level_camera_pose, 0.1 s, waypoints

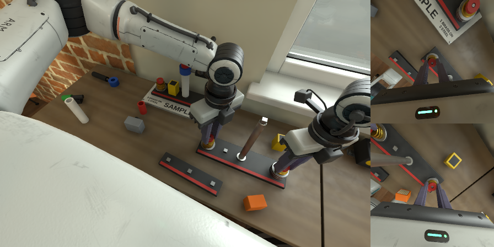R 279 452 181, 0 100 0, 98 0 19, 27. L 76 451 276, 0 100 0, 85 0 53, 25. Base. Head 28 54. Camera 514, 0 81 59, 100 0 0
R570613295500600500598500519027 L519613319500600500585500553025 B500500500 E500500

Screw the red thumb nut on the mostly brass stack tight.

R570613295500600500590500457000 L519613319500600500600500494000 E497500
